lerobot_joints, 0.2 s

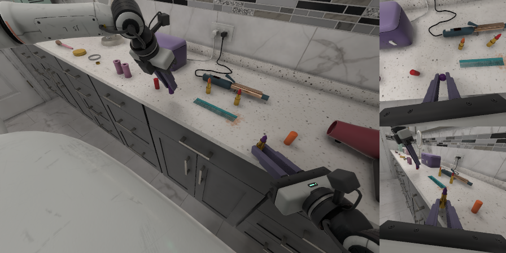R joints 3 8 -24 131 -149 63 -17, 449 30 30, 60 72 -36, 77 -64 1, 20. L joints -40 104 44 114 -96 67 40, 498 398 75, 45 3 -89, 5 -100 0, 20. Torso joints 288. Camera 134 46 396, 55 40 -74, 59 -81 0
{"right_j1.pos": 2.8, "right_j2.pos": 8.1, "right_j3.pos": -23.8, "right_j4.pos": 131.1, "right_j5.pos": -148.7, "right_j6.pos": 63.3, "right_j7.pos": -16.8, "right_grip.pos": 15, "left_j1.pos": -40.4, "left_j2.pos": 104.3, "left_j3.pos": 44.0, "left_j4.pos": 113.7, "left_j5.pos": -96.3, "left_j6.pos": 66.7, "left_j7.pos": 40.1, "left_grip.pos": 16, "t1.pos": 287.7}

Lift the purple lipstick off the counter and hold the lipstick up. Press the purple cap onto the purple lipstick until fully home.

{"right_j1.pos": 6.6, "right_j2.pos": 6.2, "right_j3.pos": -24.3, "right_j4.pos": 131.7, "right_j5.pos": -149.9, "right_j6.pos": 67.5, "right_j7.pos": -14.2, "right_grip.pos": 0, "left_j1.pos": -35.9, "left_j2.pos": 106.6, "left_j3.pos": 46.7, "left_j4.pos": 111.2, "left_j5.pos": -87.5, "left_j6.pos": 70.7, "left_j7.pos": 31.3, "left_grip.pos": 0, "t1.pos": 287.7}
